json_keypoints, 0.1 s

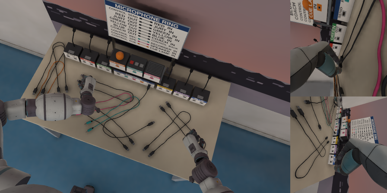R 561 -441 212, 62 -34 -70, 49 87 1, 11, tips 21 36 153, 23 80 155, 9 54 93. L 685 293 32, 20 70 -68, -98 8 -20, 1, tips 18 -42 153, 25 -72 155, 8 -55 79. Base. Camera 218 -181 1477, 34 5 -94, 34 -94 7
{"right": {"points": [486.3, -399.9, 296.6, 553.3, -454.5, 211.9, 568.5, -427.6, 212.2], "thumb": [20.9, 35.9, 152.9], "index": [23.3, 80.4, 154.9], "middle": [8.8, 54.1, 92.6]}, "left": {"points": [661.2, 208.7, 113.8, 674.5, 293.7, 29.5, 695.1, 292.0, 33.6], "thumb": [17.8, -42.0, 152.7], "index": [24.6, -71.8, 154.6], "middle": [8.5, -55.3, 79.5]}, "base": [0.0, 0.0, 0.000]}

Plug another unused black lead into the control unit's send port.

{"right": {"points": [485.6, -400.1, 296.4, 552.5, -454.7, 211.7, 567.7, -427.8, 212.0], "thumb": [20.4, 35.6, 152.9], "index": [23.3, 80.1, 154.8], "middle": [8.8, 54.1, 92.7]}, "left": {"points": [657.7, 195.6, 137.8, 681.7, 278.3, 53.6, 700.9, 274.3, 57.5], "thumb": [21.8, -50.0, 150.7], "index": [24.6, -65.8, 152.6], "middle": [8.5, -55.4, 78.5]}}
